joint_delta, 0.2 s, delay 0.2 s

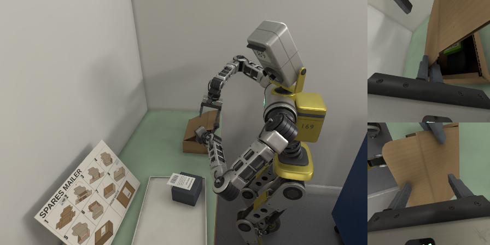R joints 103 45 -102 122 86 -78 -20, 400 -135 972, 20 4 -98, 97 14 20, 85. L joints 40 34 -72 115 9 -34 -22, 448 -47 904, 60 -71 -36, -53 -2 -85, 6. Torso joints 408. Base. Camera 155 1002 1641, 28 -81 -52, -95 -30 -5

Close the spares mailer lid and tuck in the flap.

R447482472467436538498501 L500500504501502502505494 B500500500
